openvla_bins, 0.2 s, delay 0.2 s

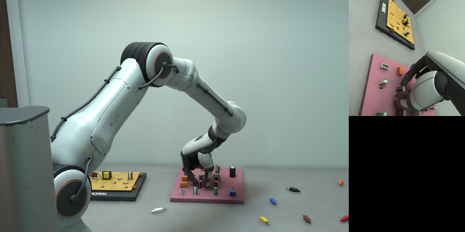R 92 223 1460, 16 89 43, -81 -13 57, 9, tips 29 41 178, 30 86 178, 8 57 91, -14 54 83, -30 53 77. Base. Camera 593, -3 -97 -23

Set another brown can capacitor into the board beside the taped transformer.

128 128 128 128 128 128 2 129 130 128 128 127 128 128 128 128 128 128 128 128 128 128 128 128 128
